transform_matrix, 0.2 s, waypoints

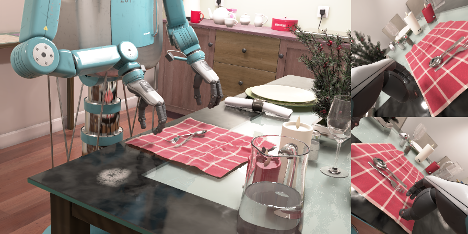R 280 -89 47, 0 0 -100, 100 -5 0, 39, tips 15 21 125, 21 74 125, 4 76 125. L 309 160 76, 0 0 -100, -100 2 0, 30, tips 15 -25 124, 21 -69 125, 4 -69 125. Base. Camera 1064 -1104 490, -54 79 -30, 81 58 6
right matrix: 0.049 0.999 0.002 0.280 0.999 -0.049 0.002 -0.089 0.002 0.002 -1.000 0.047; gripper: 0.039; thumb: 0.015 0.021 0.125; index: 0.021 0.074 0.125; middle: 0.004 0.076 0.125
left matrix: -0.018 -1.000 -0.001 0.309 -1.000 0.018 0.005 0.160 -0.005 0.001 -1.000 0.076; gripper: 0.030; thumb: 0.015 -0.025 0.124; index: 0.021 -0.069 0.125; middle: 0.004 -0.069 0.125
base: 0.000 0.000 0.000

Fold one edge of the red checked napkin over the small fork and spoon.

right matrix: 0.049 0.999 0.002 0.275 0.999 -0.049 0.001 -0.094 0.002 0.002 -1.000 0.041; gripper: 0.034; thumb: 0.015 0.023 0.125; index: 0.021 0.070 0.125; middle: 0.004 0.071 0.125
left matrix: -0.025 -1.000 -0.001 0.297 -1.000 0.025 0.004 0.145 -0.004 0.001 -1.000 0.062; thumb: 0.015 -0.025 0.125; middle: 0.004 -0.070 0.125
